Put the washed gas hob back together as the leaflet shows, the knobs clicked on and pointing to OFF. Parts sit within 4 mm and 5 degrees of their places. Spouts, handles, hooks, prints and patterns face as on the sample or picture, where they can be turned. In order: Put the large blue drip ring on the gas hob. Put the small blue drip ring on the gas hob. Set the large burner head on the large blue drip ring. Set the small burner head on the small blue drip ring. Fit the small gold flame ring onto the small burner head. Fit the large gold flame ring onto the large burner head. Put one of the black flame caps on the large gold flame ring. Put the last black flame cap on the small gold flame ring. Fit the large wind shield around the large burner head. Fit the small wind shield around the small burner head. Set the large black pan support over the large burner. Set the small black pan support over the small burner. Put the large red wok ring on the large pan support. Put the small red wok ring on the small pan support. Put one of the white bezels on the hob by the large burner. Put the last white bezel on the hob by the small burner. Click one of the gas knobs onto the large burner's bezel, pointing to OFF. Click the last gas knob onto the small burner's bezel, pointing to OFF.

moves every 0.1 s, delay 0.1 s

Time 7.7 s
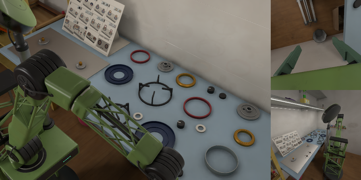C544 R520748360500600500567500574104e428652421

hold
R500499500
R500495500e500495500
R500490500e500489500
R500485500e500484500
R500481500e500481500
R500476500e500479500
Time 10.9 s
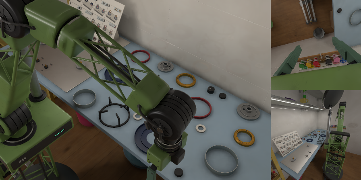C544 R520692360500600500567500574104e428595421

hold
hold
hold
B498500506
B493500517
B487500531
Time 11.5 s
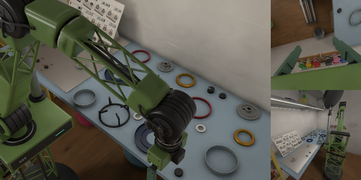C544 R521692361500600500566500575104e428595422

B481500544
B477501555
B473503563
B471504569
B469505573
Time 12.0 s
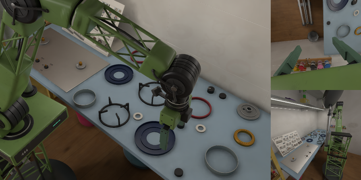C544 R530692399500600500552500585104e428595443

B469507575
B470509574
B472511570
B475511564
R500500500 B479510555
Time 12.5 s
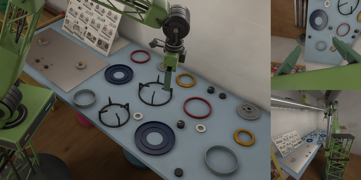C544 R532692465500600500527500596104e423595479

B484509545
B489507533
B493505521
hold
hold
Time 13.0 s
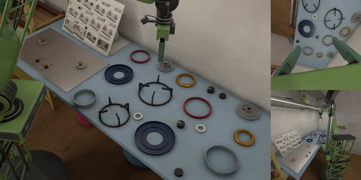C544 R527692503500600500511500599104e416595500

hold
hold
hold
hold
hold
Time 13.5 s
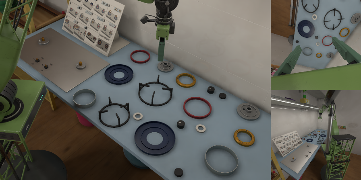C544 R527692503500600500512500599104e417595499

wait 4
R500508500500500500460
R500517499500500500460
R500531498500499500460
R499542498500499500460
R499549497500499500460
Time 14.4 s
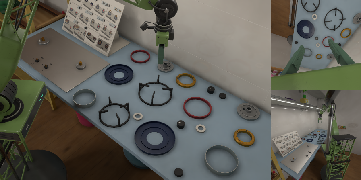C544 R527702502500600500511500599070e419596499

R499552497500499500460
R499554497500498500465
R498554497
R499554497500499500500
R499553497500499500500
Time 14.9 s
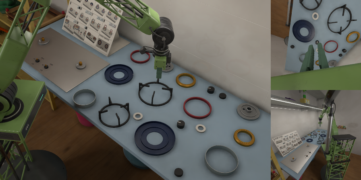C544 R526731501500600500509500600013e429602499

R499554497500499500500
R499553497500498500500
R499553497
R499554497500499499500
R499554497500499499500
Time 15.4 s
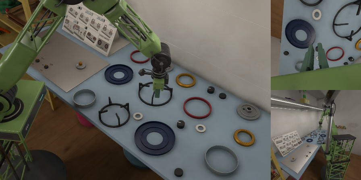C544 R526760499500600500506500600013e444613498

R499552498500499500500
R499550498500499500500
R499546498500499500500
R499535498500499500500
R500522499
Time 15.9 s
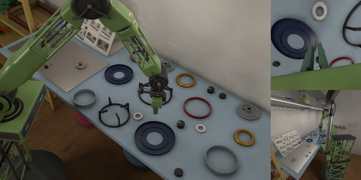C544 R525788498500600500504500600013e461627497

R500509499
hold
hold
hold
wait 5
R500507500
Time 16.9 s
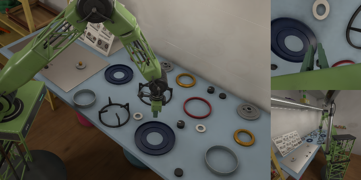C544 R525791497500600500504500600013e464630497

R500516501
R500525501
R500528500
R500523500
R500515500
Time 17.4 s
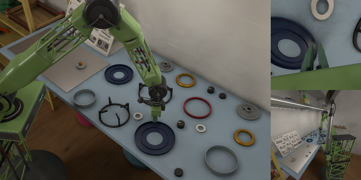C544 R525802497500600500504500600013e470636497

R499508500
R499507500500500499487
R500505500
hold
hold
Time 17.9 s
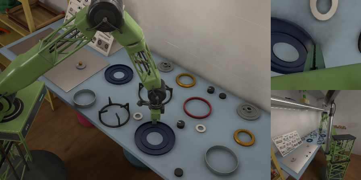C544 R525806498500600500504500600003e473640497

hold
R501493500
R501483500
R499469500
R497458502499502501500
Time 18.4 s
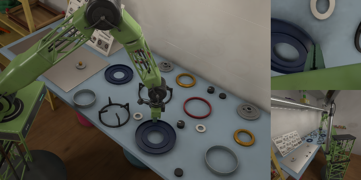C544 R525799498501600501504499600002e469635497

R490456512499511501500
R481463523499520500500
R474479532499527500500
R470492536500532500500
R469499537500534500500
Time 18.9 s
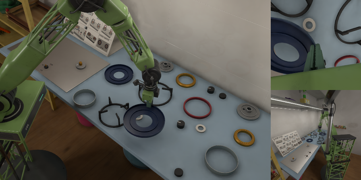C544 R516784509500600500537500593002e457623503

R468500537500533501500
R471499535499530501500
R475500530499526501500
R482500521500519500500
R489500513500512500500
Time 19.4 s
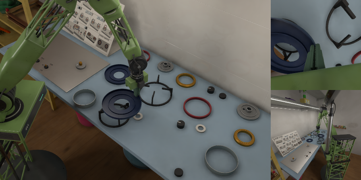C544 R501784527501600500581500558002e449618517

R494500506500506501500
R498499502
hold
hold
hold
R500500500 B497502503
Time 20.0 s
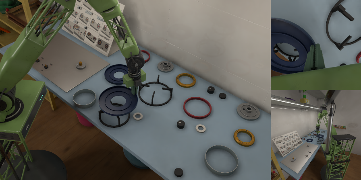C544 R499784529501600500586499552002e448617519

B492505508
B485510514
B478516521
R499499501499500501500 B472521528
B467526533
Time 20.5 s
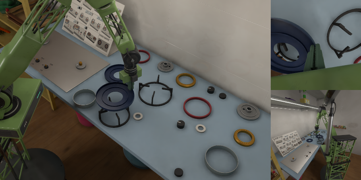C544 R492784541500600500583499555002e442617529

B462531538
B458535543
B456540547
B454544549
B453548551
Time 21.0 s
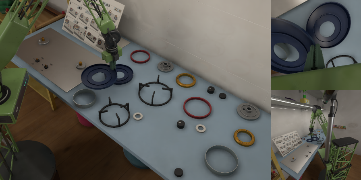C544 R464784585500600500574500567002e416617566

B455552553
B456554554
B458555553
B462556552
R501500500 B465555550
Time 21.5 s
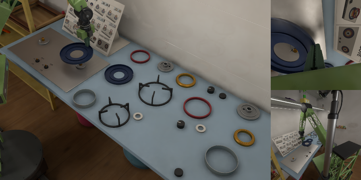C544 R420784642500600500559500581002e377617613

B469553547
B474550544
B478545539
B483539534
B487533529
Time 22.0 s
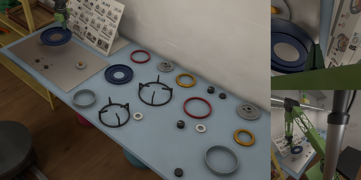C544 R377784689500600500544500590002e340618652

R501500499500500501500 B490526523
B493520517
B496512510
R500500500
hold
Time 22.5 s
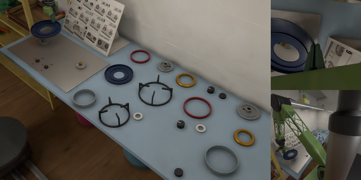C544 R357784708500600500537500593002e322617669

hold
hold
hold
hold
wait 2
R496503496
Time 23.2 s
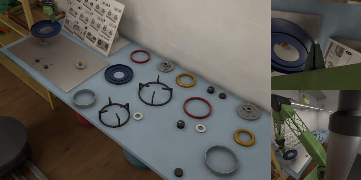C544 R357784708500600500537500593002e323617669

R492508491498500500500
R486517485
R483525481497500500500
R488531485
R495532494
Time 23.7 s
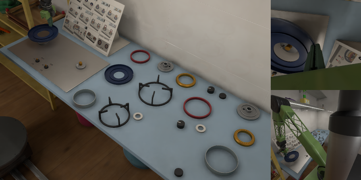C544 R351791702500600499537501593002e324620672

R499525498499500501500
R500516499
R500510499
R500508500
R499504500
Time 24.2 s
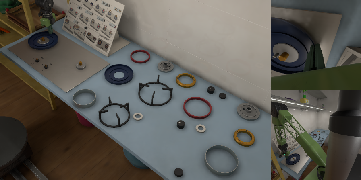C544 R350804700500600498537502593002e330629679

R500501500
hold
hold
R500499500
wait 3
R500500500500500500510
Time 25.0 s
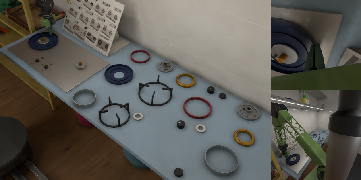C544 R350805700500600498537502593002e331630679

R500500500500500500504
hold
hold
hold
R500496499
R500490499
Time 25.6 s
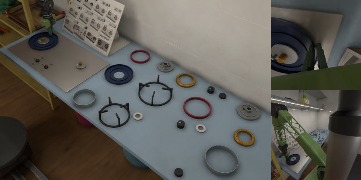C544 R350805700500600498537502593010e331630679

R500480499
R501472500500499500503
R508475495500495500500
R517483490500489500500
R525492486500484500500
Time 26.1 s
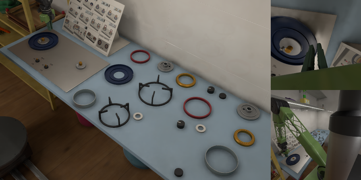C544 R352794699500600498534502594010e326622672

R529497483500481500500
R536500479500477500500
R542500476500474500500
R544500474501472500500
R544500475501471500500
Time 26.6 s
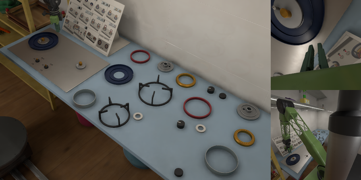C544 R369792689501600498496502600013e336621662

R544500474500471500500
R544500474500471500500
R545501474500471500500
R544500475500471500500
R539500477500474500500
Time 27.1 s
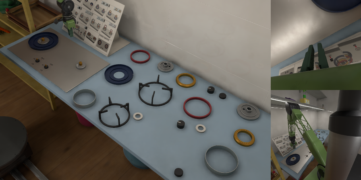C544 R394792675500600500444500583013e350625649

R533500480500478500500
R524500486500484500500
R514500492500490500500
R507500496
R503500499500499499500
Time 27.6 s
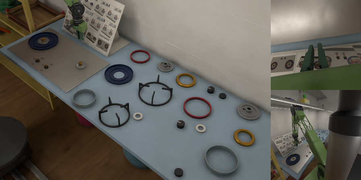C544 R409792666499600500418499558013e359628640

hold
hold
hold
B501495498
B505484494
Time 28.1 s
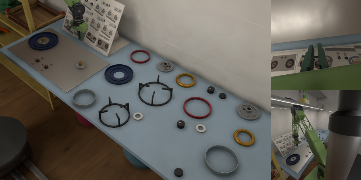C544 R410792665500600500418500557013e359628640

B510470489
R501501499 B514458485
B517449481
B519444479
B521443479
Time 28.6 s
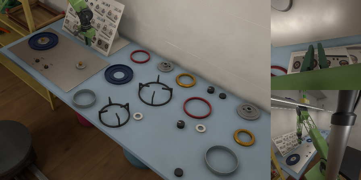C544 R427792645500600500421500561013e375628622

B522446480
B520452482
B516460484
B513470488
B508483493
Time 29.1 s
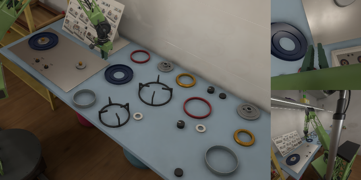C544 R455792612500600500425500566013e401628593

hold
hold
hold
hold
hold
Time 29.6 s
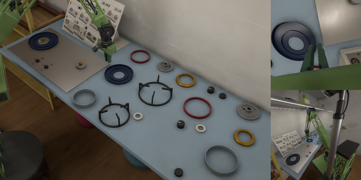C544 R459792607500600500426500567013e405628588

hold
R500507500
R501515500
R501524501
R501527501
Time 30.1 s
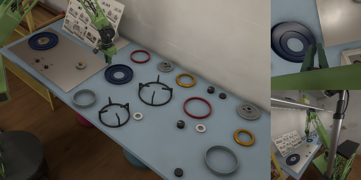C544 R459796607500600500426500567013e407630589

R500522500
R500514500
R499508499
R499507499500500500487
R500504500
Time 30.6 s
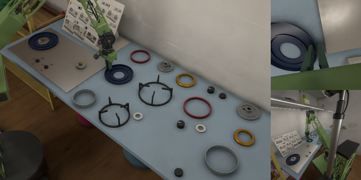C544 R459805607500600500426500567013e413637591

hold
hold
R500500500
hold
hold
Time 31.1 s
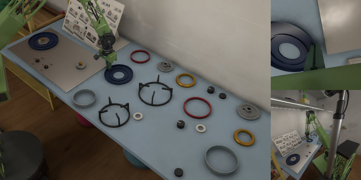C544 R459806607500600500426500567002e414638591

hold
hold
R500493500
R500485501
R496471503500503500500
R491463507499508500500
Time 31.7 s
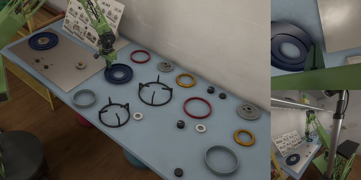C544 R459803607500600500426500567002e412636591

R478468517499517500500
R466480527499526500500
R461491532500531499500
R460497532500532499500
R460500532500532500500
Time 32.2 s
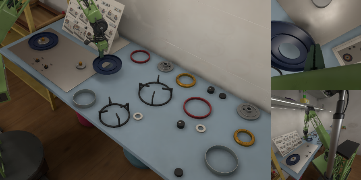C544 R446790618500600500456500590002e397624596

R460500532500531501500
R464499528500528500500
R470499524499524500500
R478499518499518500500
R485500511500511500500
